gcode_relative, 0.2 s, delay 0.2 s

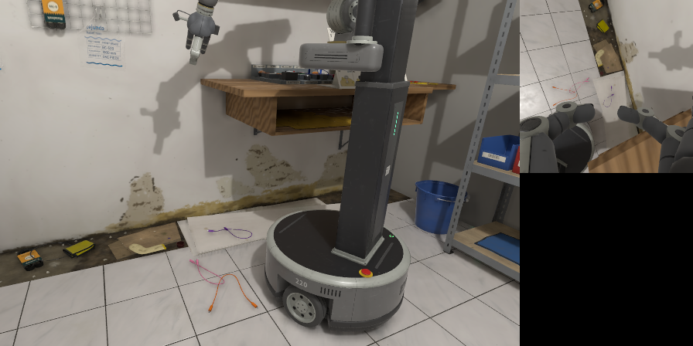R 545 284 963, 38 -2 -92, 65 -71 28, 31, tips 0 -28 158, 30 124 157, 0 26 160, -30 124 157. Base. Camera -438 1201 985, 55 -77 -34, -81 -59 3

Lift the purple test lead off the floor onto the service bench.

G91 G1 X-13.3 Y34.7 Z-13.9 A4.6 B-0.3 C-7.2 S30.9
